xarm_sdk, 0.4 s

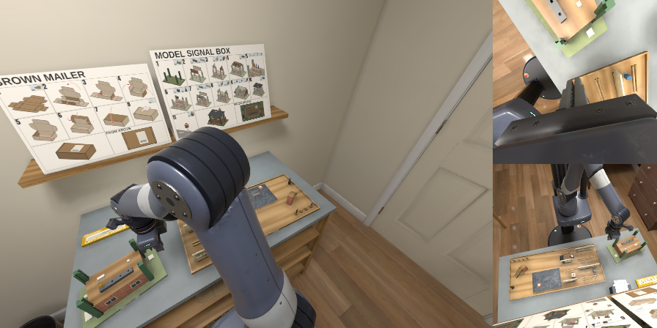R 421 204 176, 0 -1 -100, 99 -14 1, 4. Base. Camera 16 111 755, 68 -39 -62, -50 -87 0
arm.set_servo_cartesian([421.0, 203.9, 176.1, 179.7, 0.8, 82.1])
arm.set_gripper_position(28)
base.move(0.0, 0.0, 0.0)

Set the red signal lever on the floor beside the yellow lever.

arm.set_servo_cartesian([428.7, 303.4, 189.0, 180.0, 0.6, 94.8])
arm.set_gripper_position(0)
